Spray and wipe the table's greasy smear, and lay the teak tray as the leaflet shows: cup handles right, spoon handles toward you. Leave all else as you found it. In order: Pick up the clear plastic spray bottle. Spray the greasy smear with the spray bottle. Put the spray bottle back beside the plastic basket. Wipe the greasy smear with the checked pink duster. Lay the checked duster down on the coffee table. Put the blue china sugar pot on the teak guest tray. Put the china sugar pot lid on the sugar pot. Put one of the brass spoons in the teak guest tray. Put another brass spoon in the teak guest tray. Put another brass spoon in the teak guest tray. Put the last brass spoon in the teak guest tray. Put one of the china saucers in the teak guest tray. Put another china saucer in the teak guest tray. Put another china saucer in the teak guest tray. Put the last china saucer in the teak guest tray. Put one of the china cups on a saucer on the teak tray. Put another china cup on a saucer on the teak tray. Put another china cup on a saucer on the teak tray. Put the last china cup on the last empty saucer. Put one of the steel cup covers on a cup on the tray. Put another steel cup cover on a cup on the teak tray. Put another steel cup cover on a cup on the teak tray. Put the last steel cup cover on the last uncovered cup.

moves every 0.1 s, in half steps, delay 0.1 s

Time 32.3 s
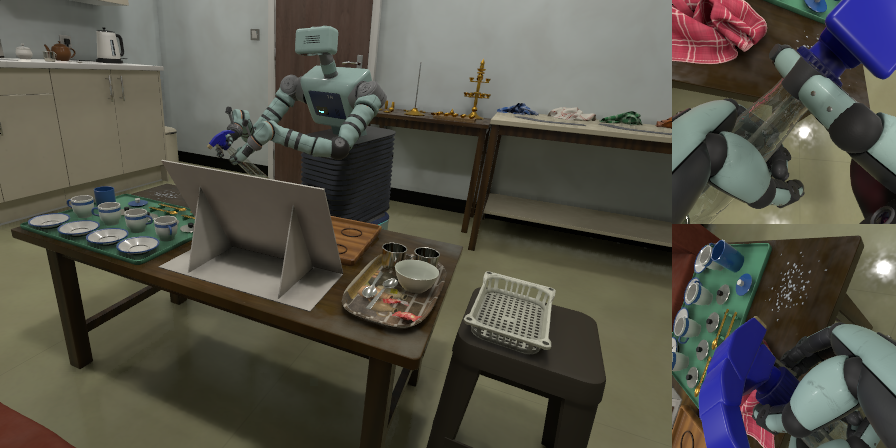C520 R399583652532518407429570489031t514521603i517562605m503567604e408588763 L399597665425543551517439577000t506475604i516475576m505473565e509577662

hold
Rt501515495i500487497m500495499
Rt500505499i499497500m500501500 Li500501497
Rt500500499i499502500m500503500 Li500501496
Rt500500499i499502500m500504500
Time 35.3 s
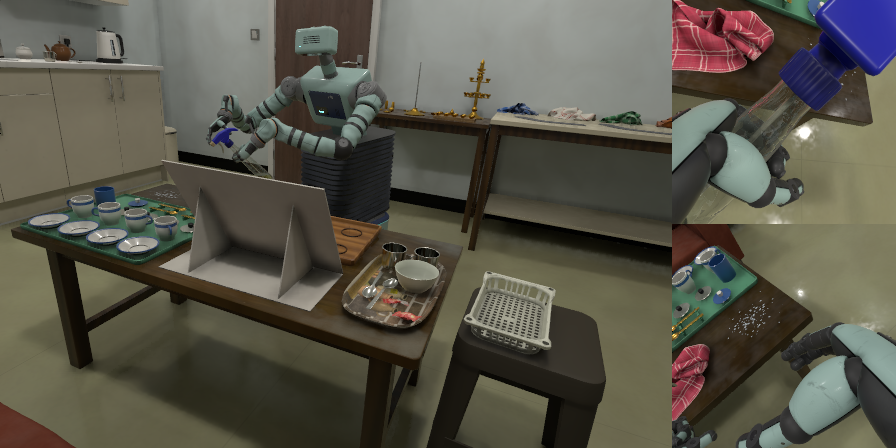C520 R384579687546552428413544477076t513495604i517583605m503583605e392577792 L403593662425543551517439577000t506474604i517474571m505473565e513577659

R478490549516476525500 L525476482e519492483
R478490549516478525500 L527474482e519492483
R478492551514478525500 L529472482e521490483
R478492549514478525500 L529472482e521490483
R478490549516478525500 L527472480e521490485
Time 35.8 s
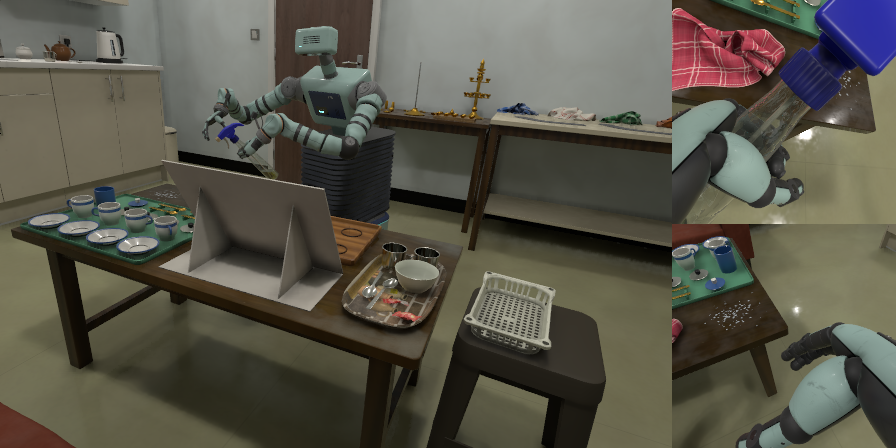C520 R377578702544573448411527463076t513495604i517583605m503583605e387567803 L410588657425543550517439577000t506474604i517474571m505473565e519575654

R480492549516478525500 L527474480e519490485
R480492549516478525500 L529474480e521488485
R480492549516478525500 L529474482e521488485
R480492549516478525500 L527474482
R480492549516478525500 L525476482
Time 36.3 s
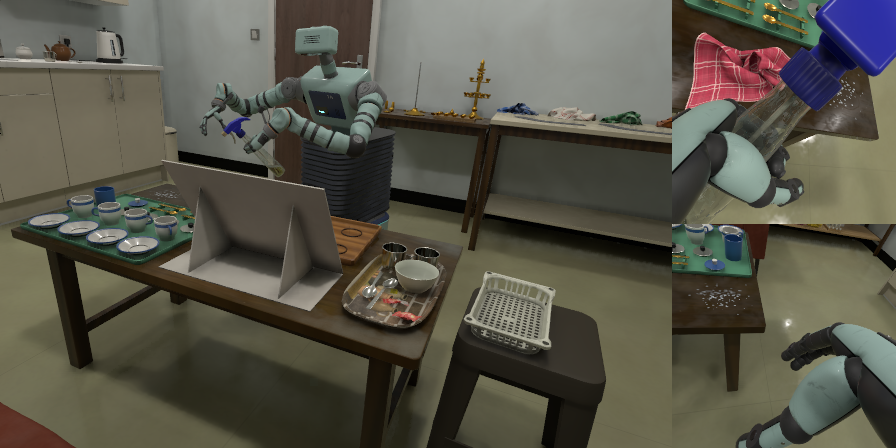C520 R371577716534589468416513447076t513495604i517583605m503583605e387559813 L417581652425543551517439577000t506474604i517474571m505473565e525572650

R480492549516478525500 L523478486
R482492549516478525500e506492523 L521480487
R483496547516478525500 L519482487
R485504539516478525500 L517484489
R492514528516480523500 L513486493
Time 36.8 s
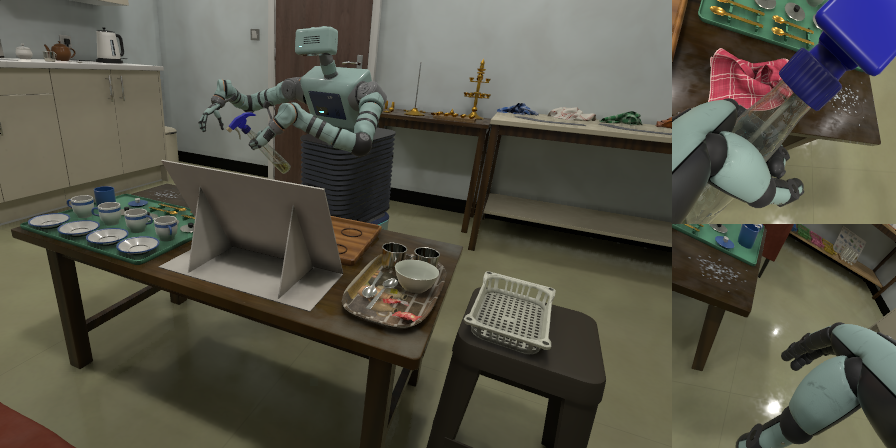C520 R365577730516598488427503431076t513495604i517583605m503583605e389556821 L423577647425543551517439577000t506474604i517474571m505473565e530569647

R497522518513484519500 L510488495
R499518508509488515500 L508490495
R504514502507492511500 L508492497
R504506500
hold
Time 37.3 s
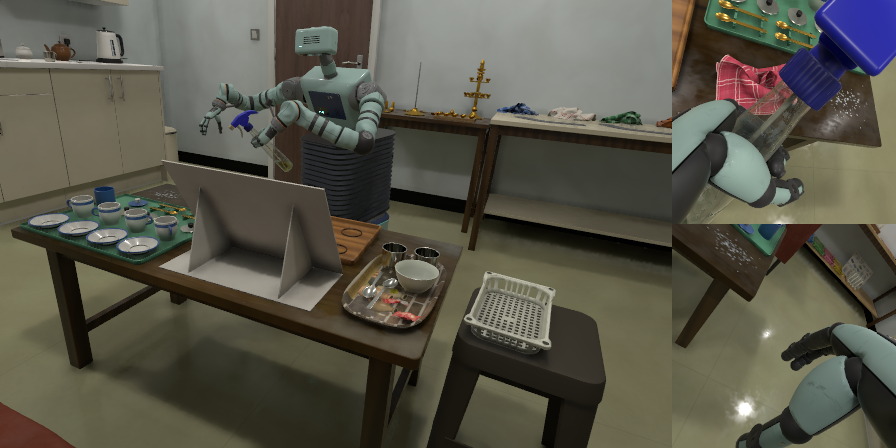C520 R363582734500600500437500422076t513495604i517583605m503583605e391557823 L425574646425543551517439577000t506474604i517474571m506473565e532568646

hold
L504498498
L517504487498502504500
L540512467495504508500
L568516445493504514500
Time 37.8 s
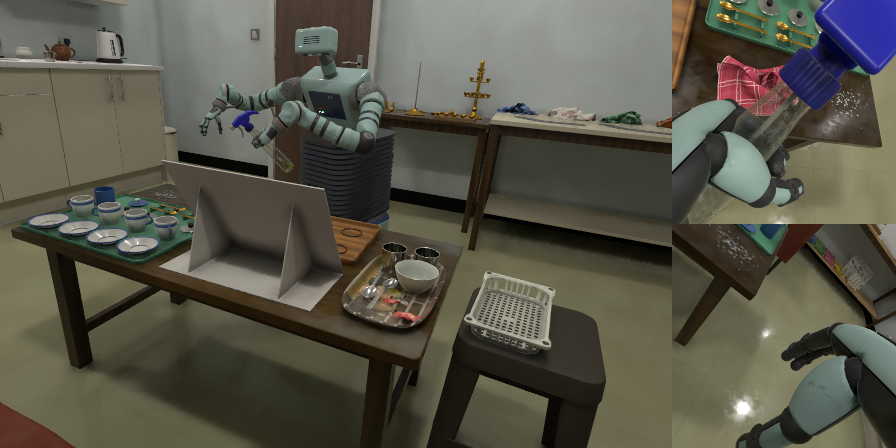C520 R362583734500600500438500422076t513495604i517583605m503583605e391557823 L426575644425542551518439577000t506474604i517474571m506473565e534568646

L598516421488504521500
L630510399486500525500
L657494381484494529500
L673474374480488531500e634478538
L681452375478482530500e624460537
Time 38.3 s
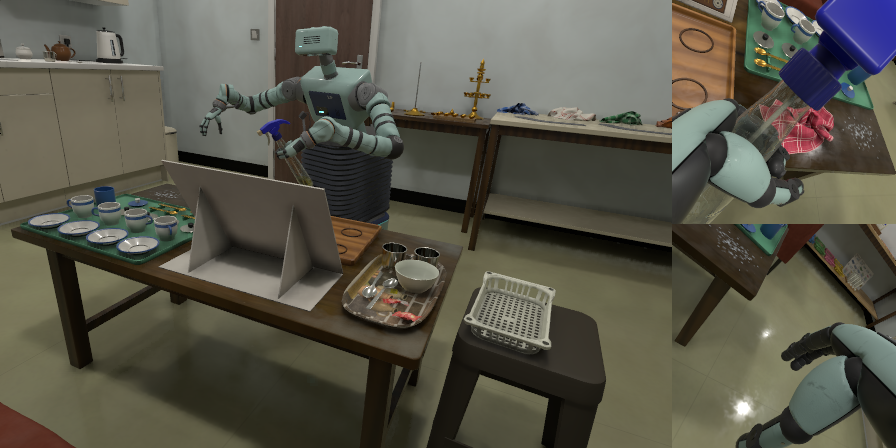C520 R363583734500600500438500422076t513495604i517583605m503583605e391557823 L455578620418532547530453583000t506474604i517474571m506473565e565571650

L677434384480476529500e606446534
L653428403480472525500e582444528
L622430426482474521500e559450522
L586444450489480515500e537464515
L546464473493488508500e516480505
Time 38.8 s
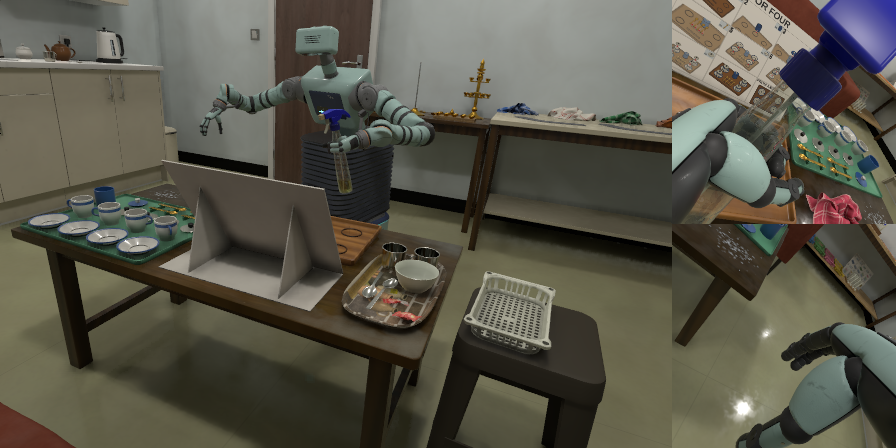C520 R363583734500600500438500422076t513495604i517583605m503583605e391557823 L498562590404517523519477595000t506474604i517474571m506473565e592557659

L517484491e502494500
Le498500498
hold
hold
hold
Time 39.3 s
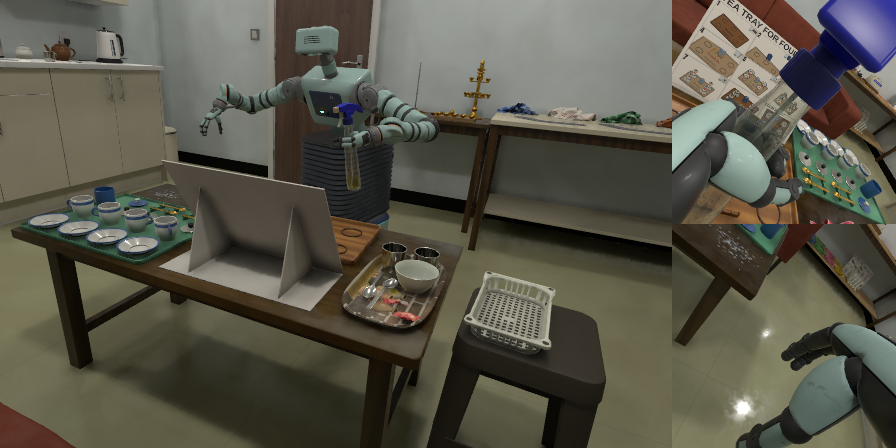C520 R363583734500600500438500422076t513495604i517583605m503583605e391557823 L504558586403514518515480597000t506474604i517474571m506473565e595554660

hold
L500496504
hold
L500496504
hold
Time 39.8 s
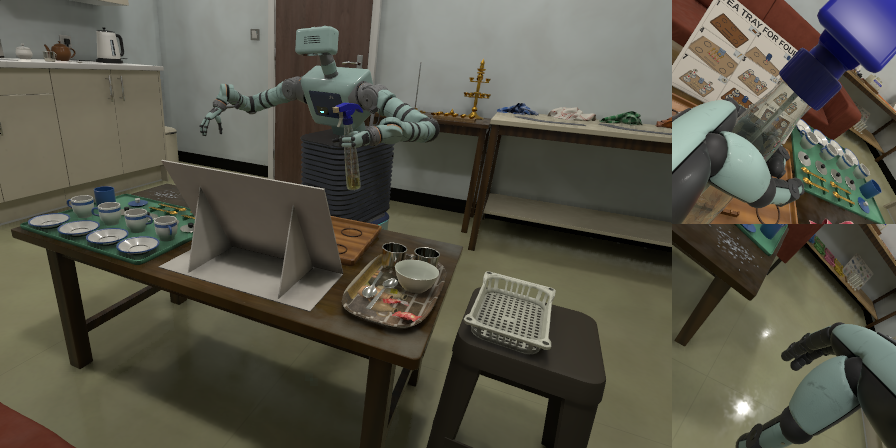C520 R363583734500600500438500422076t513495604i517583605m503583605e391557823 L504557587403514518515480597000t506474604i517474571m506473565e595554660

hold
hold
B501502501
B504507503
B509514505
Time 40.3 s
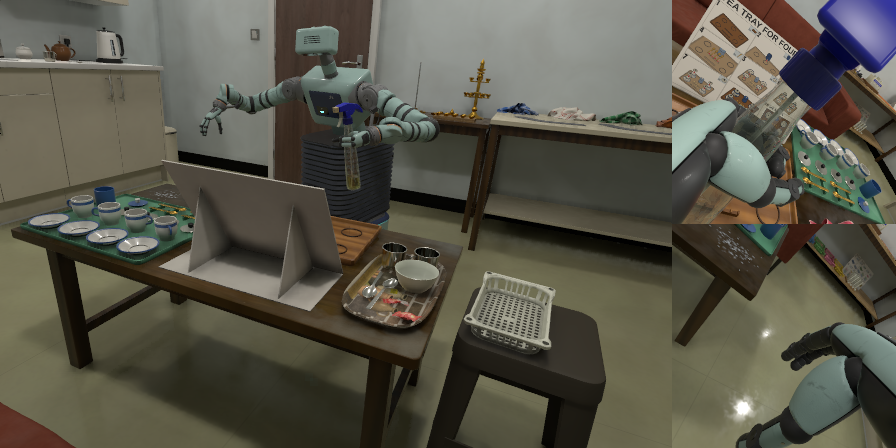C520 R363583734500600500438500422076t513495604i517583605m503583605e391557823 L504557587403514518515480597000t506474604i517474571m506473565e595554660

B514521508
B518528510
B522535513
B526541515
B529546517
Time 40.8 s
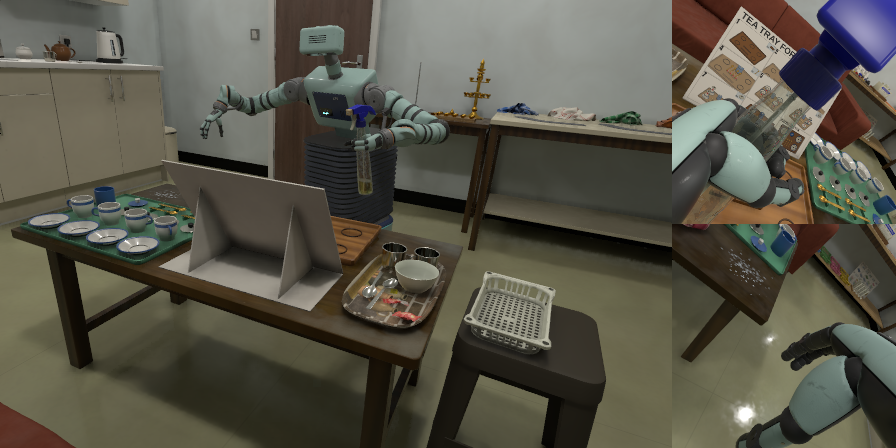C520 R369583714500600500440500420076t513495604i517583605m503583605e395557804 L515557572402515514511480597000t506474604i517474571m506473565e604554648

B531550519
B533553520
B535556521
B536558521
B536559522
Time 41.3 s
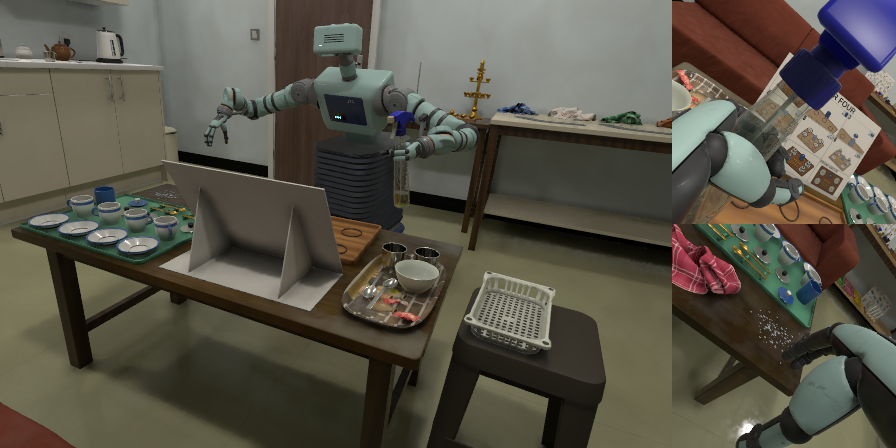C520 R386583672500600500446500416076t513495604i517583605m503583605e405557764 L542557541401514507504480598000t506474604i517474571m506473565e626554624

B536559522
B536558522
B535556521
B533553519
L500494504500500500500 B531549518
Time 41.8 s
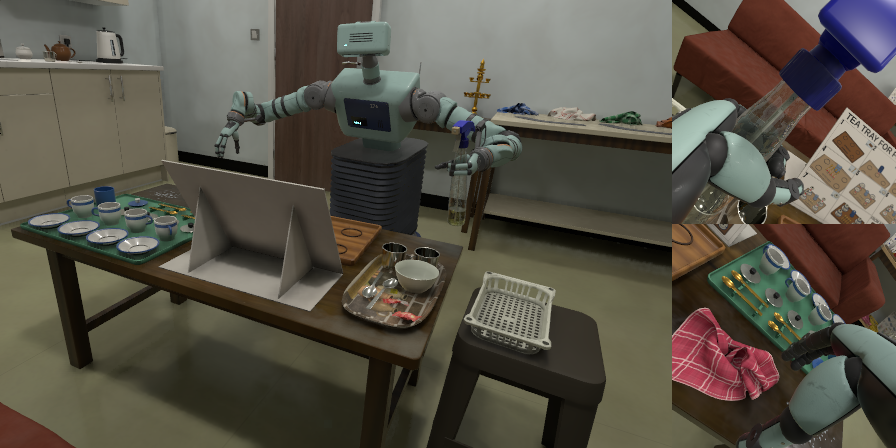C520 R410583626500600500454500411076t513495604i517583605m503583605e420557719 L576558508401514499496480598000t506474604i517474571m506473565e652554598

B528544517
B524539515
B521534512
B517527510
B513520508
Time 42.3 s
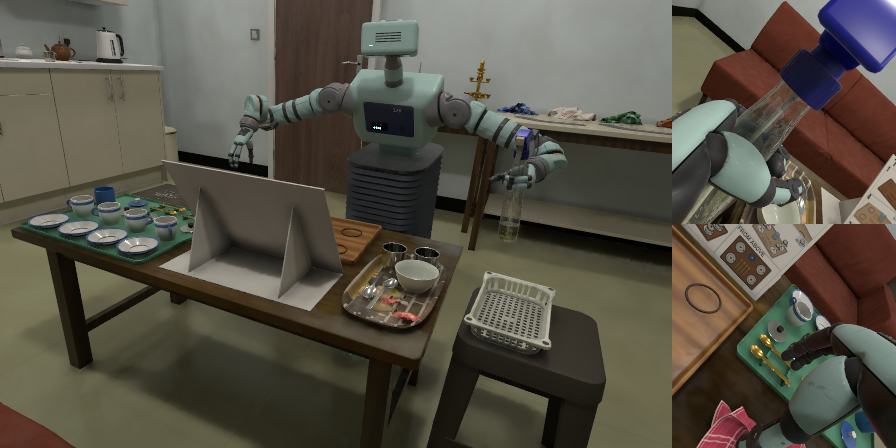C520 R429582593500600500459500409076t513495604i517583605m503583605e434557687 L602558486401514493490480597000t506474604i517474571m506473565e672554580

B508513505
B504506502
hold
hold
hold
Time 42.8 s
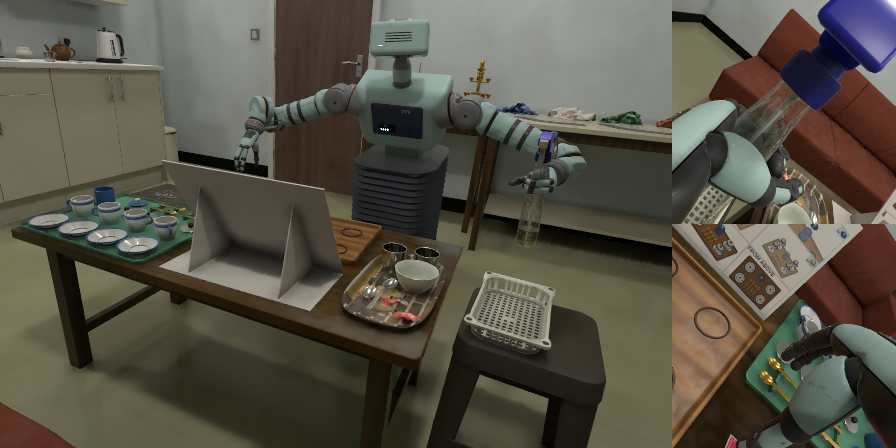C520 R435582585500600500460500408076t513495604i517583605m503583605e438557678 L609557480401514492489480597000t506474604i517474571m506473565e678554575

hold
hold
hold
L498500496496502502500
L493506487492506505500
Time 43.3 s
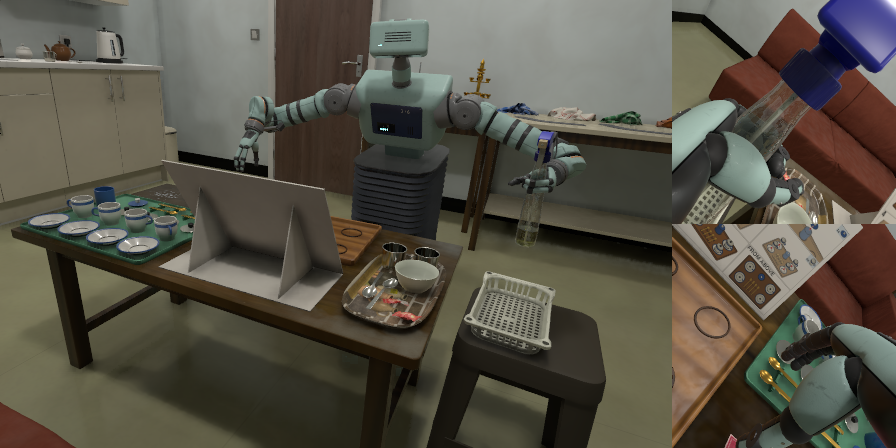C520 R434583585500600500460500408076t513495604i517583605m503583605e438557678 L609558480401514492489480597000t506474604i517474571m506473565e678554575

L487512479487510511500
L484518473483512513500
L484524475485510513500
L487532481487508509500
L493546489492506505500
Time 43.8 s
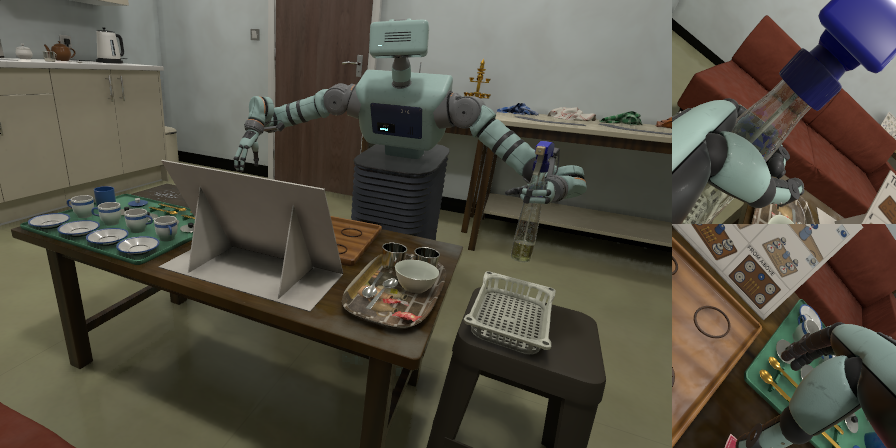C520 R434583585500600500460500408076t513495604i517583605m503583605e438557678 L606562474400504499499491600000t506474604i517474571m506473565e665570569

L494560496496502504500
L498566500
L500566502
L502558502
L500548502
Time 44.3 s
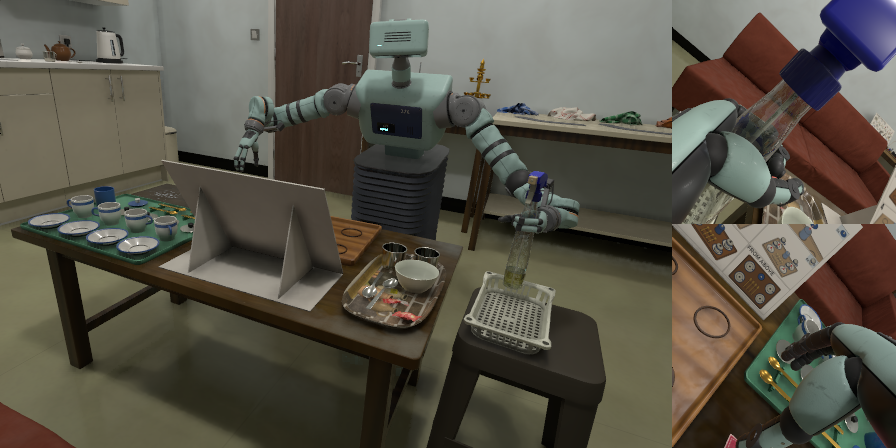C520 R434583585500600500460500408076t513495604i517583605m503583605e438557678 L604579472400500502502495600000t506474604i517474571m506473565e653580569

L500536502
L500524502
L502516502
L502512502
L500504502
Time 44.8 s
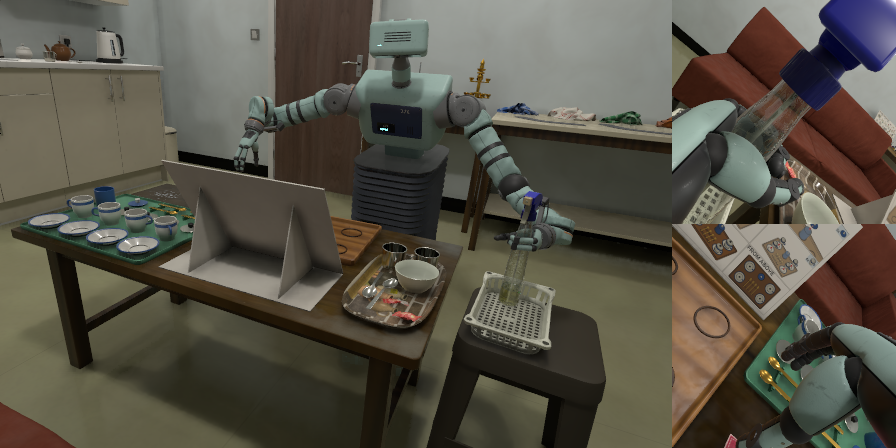C520 R434583585500600500460500408076t513495604i517583605m503583605e438557678 L605589472400500502502495600000t506474604i517474571m506473565e649583568

hold
hold
hold
hold
L502496500
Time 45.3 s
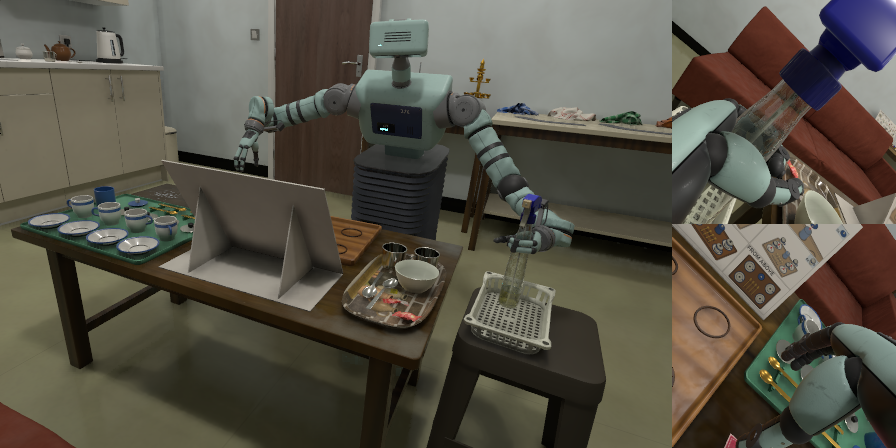C520 R434583585500600500460500408076t513495604i517583605m503583605e438557678 L604591472400500502502495600000t506474604i517474571m506473565e648583568

hold
L502496500
hold
hold
Lt500498500m500500497
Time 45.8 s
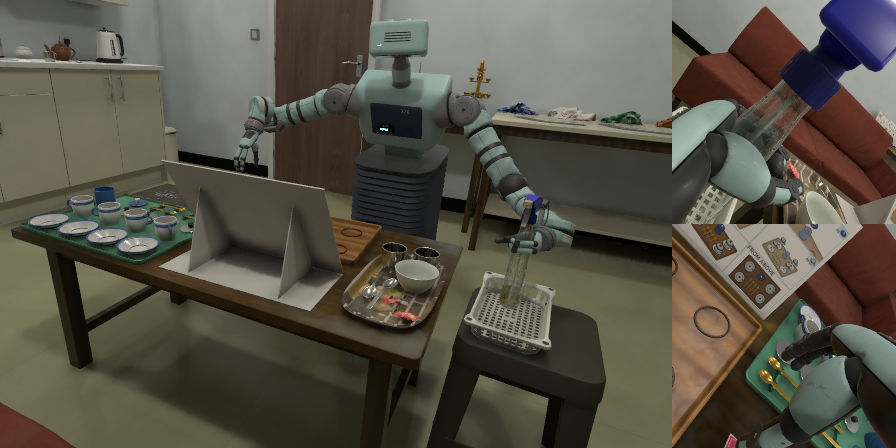C520 R434583585500600500460500408076t513495604i517583605m503583605e438557678 L605591472400500502502495600000t506474604i517474571m506473565e648583568

Lt500499500m500500499
Lt500501500i500499500m500499500
Lt500501500i500499501m500499500
Lt500502500i500499501m500498500
Lt500502500i500499502m500498500
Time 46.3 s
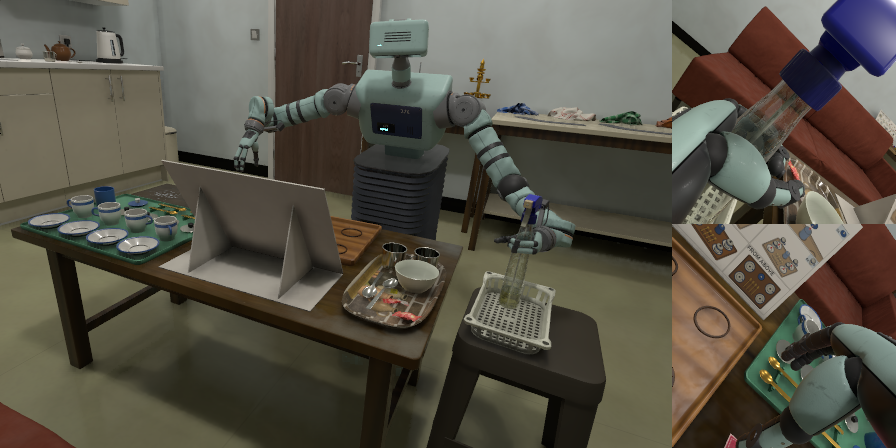C520 R434583585500600500460500408076t513495604i517583605m503583605e438557678 L605591472400500502502495600000t506476604i517473572m505473567e648583568

Lt502507500i500491515m499489516
Lt503514500i501470530m498475529
Lt503519500i502447528m499454532
Lt502520500i501457516m499463520
Lt502516500i499469502m500474508
